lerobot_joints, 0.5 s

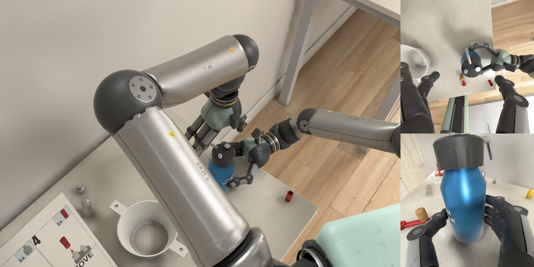R joints 57 12 -90 48 -31 62 120, 529 125 53, -29 95 -9, 96 29 0, 63, tips 0 -42 144, 23 38 146, 0 38 146, -23 38 146. L joints 122 28 -122 105 -67 23 -88, 527 148 220, 0 -1 -100, 30 -95 1, 109, tips 0 64 146, 23 -102 129, 0 -62 147, -23 -101 130. Torso joints 803. Base. Camera -87 417 1139, 56 -20 -80, -28 -96 4
{"right_j1.pos": 57.4, "right_j2.pos": 11.8, "right_j3.pos": -89.8, "right_j4.pos": 47.7, "right_j5.pos": -31.0, "right_j6.pos": 62.1, "right_j7.pos": 120.0, "right_grip.pos": 50, "right_thumb_x.pos": 0.0, "right_thumb_y.pos": -42.2, "right_thumb_z.pos": 144.2, "right_index_x.pos": 23.0, "right_index_y.pos": 37.7, "right_index_z.pos": 146.5, "right_middle_x.pos": 0.0, "right_middle_y.pos": 38.0, "right_middle_z.pos": 146.5, "right_ring_x.pos": -23.0, "right_ring_y.pos": 38.2, "right_ring_z.pos": 146.3, "left_j1.pos": 121.6, "left_j2.pos": 27.5, "left_j3.pos": -121.6, "left_j4.pos": 104.5, "left_j5.pos": -67.0, "left_j6.pos": 22.8, "left_j7.pos": -88.4, "left_grip.pos": 86, "left_thumb_x.pos": 0.0, "left_thumb_y.pos": 64.4, "left_thumb_z.pos": 145.6, "left_index_x.pos": 23.0, "left_index_y.pos": -102.5, "left_index_z.pos": 129.2, "left_middle_x.pos": 0.0, "left_middle_y.pos": -62.0, "left_middle_z.pos": 147.0, "left_ring_x.pos": -23.0, "left_ring_y.pos": -101.2, "left_ring_z.pos": 130.5, "t1.pos": 803.0, "forward.pos": 0.0, "left.pos": 0.0, "turn_left.pos": 0.0}

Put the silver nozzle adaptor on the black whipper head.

{"right_j1.pos": 57.4, "right_j2.pos": 11.7, "right_j3.pos": -89.9, "right_j4.pos": 47.6, "right_j5.pos": -31.0, "right_j6.pos": 62.2, "right_j7.pos": 120.1, "right_grip.pos": 38, "right_thumb_x.pos": 0.0, "right_thumb_y.pos": -8.3, "right_thumb_z.pos": 134.8, "right_index_x.pos": 23.0, "right_index_y.pos": 19.1, "right_index_z.pos": 142.7, "right_middle_x.pos": 0.0, "right_middle_y.pos": 19.2, "right_middle_z.pos": 142.8, "right_ring_x.pos": -23.0, "right_ring_y.pos": 19.2, "right_ring_z.pos": 142.7, "left_j1.pos": 121.0, "left_j2.pos": 35.3, "left_j3.pos": -122.0, "left_j4.pos": 102.2, "left_j5.pos": -71.5, "left_j6.pos": 21.5, "left_j7.pos": -60.4, "left_grip.pos": 61, "left_thumb_x.pos": 0.0, "left_thumb_y.pos": 51.9, "left_thumb_z.pos": 144.9, "left_index_x.pos": 23.0, "left_index_y.pos": -102.5, "left_index_z.pos": 129.5, "left_middle_x.pos": 0.0, "left_middle_y.pos": -40.9, "left_middle_z.pos": 147.0, "left_ring_x.pos": -23.0, "left_ring_y.pos": -102.4, "left_ring_z.pos": 129.4, "t1.pos": 803.4, "forward.pos": -0.1, "left.pos": -0.2, "turn_left.pos": 0.0}
